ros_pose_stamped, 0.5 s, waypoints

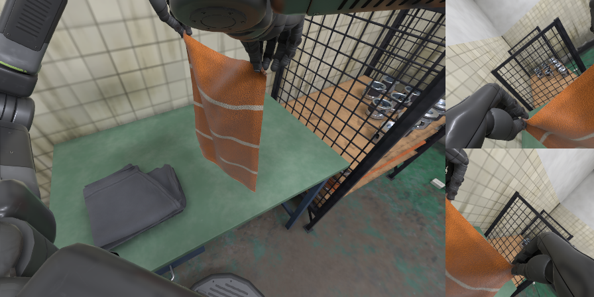R 405 87 1322, 37 -5 -93, 92 -14 37, 0, tips 16 43 126, 21 54 126, 5 48 125, -13 47 122, -28 49 109. L 505 286 1323, 31 -22 -93, -76 53 -38, 0, tips 13 -41 124, 22 -52 126, 3 -48 126, -12 -47 122, -27 -48 109. Base. Head 20 49. Camera 65 31 1480, 62 22 -75, 34 -94 0
right_pose: {position: {x: 0.4050, y: 0.0866, z: 1.3222}, orientation: {x: 0.744, y: 0.641, z: 0.125, w: 0.142}}
right_gripper: {position: 0.0000}
right_thumb: {thumb_x: 0.0163, thumb_y: 0.0433, thumb_z: 0.1255}
right_index: {index_x: 0.0214, index_y: 0.0537, index_z: 0.1264}
right_middle: {middle_x: 0.0047, middle_y: 0.0484, middle_z: 0.1254}
right_ring: {ring_x: -0.0127, ring_y: 0.0471, ring_z: 0.1220}
right_little: {little_x: -0.0280, little_y: 0.0495, little_z: 0.1087}
left_pose: {position: {x: 0.5047, y: 0.2855, z: 1.3231}, orientation: {x: -0.451, y: 0.872, z: -0.171, w: 0.086}}
left_gripper: {position: 0.0000}
left_thumb: {thumb_x: 0.0129, thumb_y: -0.0412, thumb_z: 0.1241}
left_index: {index_x: 0.0223, index_y: -0.0515, index_z: 0.1261}
left_middle: {middle_x: 0.0027, middle_y: -0.0483, middle_z: 0.1259}
left_ring: {ring_x: -0.0124, ring_y: -0.0468, ring_z: 0.1218}
left_little: {little_x: -0.0271, little_y: -0.0485, little_z: 0.1094}
base: {forward: 0.0000, left: 0.0000, turn_left: 0.000}
head: {pan: 0.350, tilt: 0.851}

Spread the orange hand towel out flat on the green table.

right_pose: {position: {x: 0.4051, y: 0.0859, z: 1.3221}, orientation: {x: 0.744, y: 0.640, z: 0.126, w: 0.147}}
right_thumb: {thumb_x: 0.0207, thumb_y: 0.0868, thumb_z: 0.1015}
right_index: {index_x: 0.0191, index_y: 0.0296, index_z: 0.1151}
right_middle: {middle_x: 0.0050, middle_y: 0.0370, middle_z: 0.1188}
right_ring: {ring_x: -0.0127, ring_y: 0.0470, ring_z: 0.1220}
right_little: {little_x: -0.0279, little_y: 0.0494, little_z: 0.1087}
left_pose: {position: {x: 0.5053, y: 0.2863, z: 1.3216}, orientation: {x: -0.454, y: 0.870, z: -0.169, w: 0.087}}
left_thumb: {thumb_x: 0.0208, thumb_y: -0.0782, thumb_z: 0.1024}
left_index: {index_x: 0.0180, index_y: -0.0259, index_z: 0.1136}
left_middle: {middle_x: 0.0056, middle_y: -0.0367, middle_z: 0.1190}
left_little: {little_x: -0.0270, little_y: -0.0484, little_z: 0.1094}
base: {forward: 0.0000, left: 0.0001, turn_left: 0.000}
head: {pan: 0.347, tilt: 0.848}
